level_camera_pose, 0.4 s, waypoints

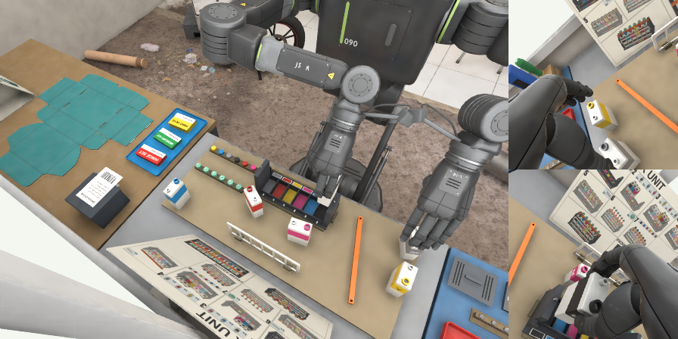R 129 581 349, 0 100 0, -53 0 -85, 49, tips 15 15 124, 23 78 126, 7 78 125, -11 43 56, -22 42 51. L 288 572 256, 0 100 0, 54 0 84, 96, tips 15 12 123, 21 -106 124, 4 -106 125, -13 -107 122, -28 -104 102. Base. Camera 772, -7 83 56, 100 8 0
R532645337500600500447500415049t500500500i500500500m500500500r500500500l500500500 L572643314500600500554500584096t500500500i500500500m500500500r500500500l500500500 B500500500

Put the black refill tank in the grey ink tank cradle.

R532655337499600501446500416034t501519497i500491499m500491498
